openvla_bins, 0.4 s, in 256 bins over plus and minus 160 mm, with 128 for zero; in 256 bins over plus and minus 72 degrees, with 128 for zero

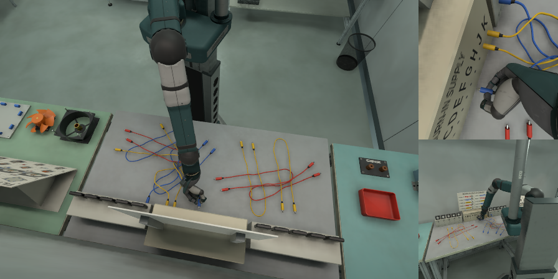R -31 262 878, 58 80 15, -61 30 73, 0, tips 17 35 105, 19 55 109, 6 45 63. Base. Camera 943, -1 -44 -90

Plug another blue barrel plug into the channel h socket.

128 128 128 128 128 128 0 128 128 128 128 128 128 128 128 128 128 128 128
